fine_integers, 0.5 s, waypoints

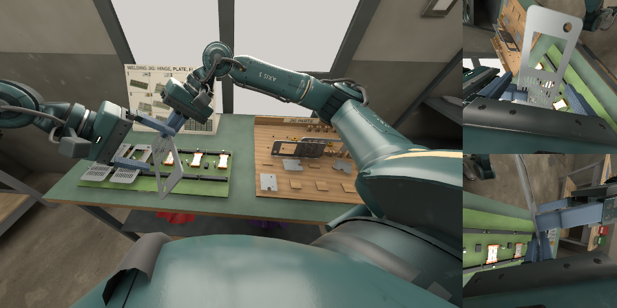R 453 -19 237, 0 72 -70, 0 70 72, 3. L 413 14 228, 0 -70 -72, 0 72 -70, 106. Base. Head -25 46. Camera 102 -35 482, 63 -30 -72, -43 -90 0
45291,-1939,23740,70,-28923,-12184,329,41349,1440,22817,-85,-29096,11839,10629,0,0,0,-4395,7996

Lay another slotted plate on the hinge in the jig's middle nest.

45271,-1939,23766,62,-28912,-12188,5,41310,724,22009,82,-29045,11966,10629,-6,11,2,-4392,7995
